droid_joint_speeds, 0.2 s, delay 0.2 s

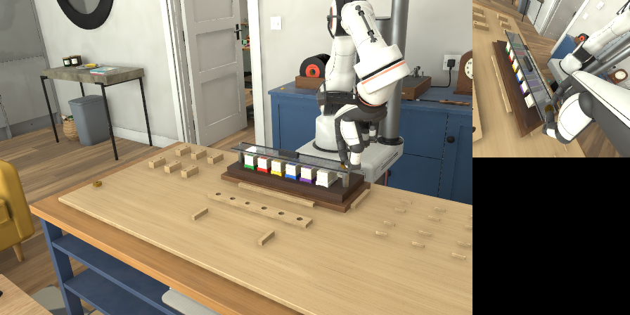R joints -33 31 75 -61 144 118, 494 237 945, 1 -1 -100, -79 -62 0, 6, tips 24 46 155, 26 85 156, 9 62 91, -14 59 80, -31 59 73. Torso joints 407. Base. Camera 1372 619 1358, -71 -60 -37, -62 78 -7

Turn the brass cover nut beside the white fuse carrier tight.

[0.38, -0.13, 0.21, 1.36, -0.74, 1.85, 0.96, -0.010, -0.050, 0.015, -0.004, 0.040, 0.015, 0.000, -0.006, 0.007, 0.002, -0.007, 0.008, -0.003, 0.000, 0.006, 0.000, 0.000, 0.000, 0.00]
